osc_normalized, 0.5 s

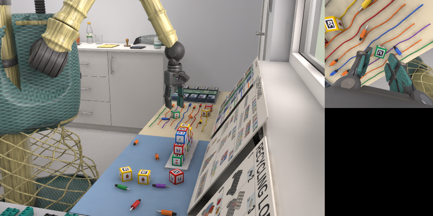R 582 -282 763, 0 -1 -100, -100 -8 0, 44. Base. Camera 112 -1583 1168, 29 91 -29, 95 -30 0

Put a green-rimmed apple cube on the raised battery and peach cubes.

[0.002, 0.003, -0.006, -0.001, 0.000, 0.011, 0.21, 0.000, 0.000, 0.000]
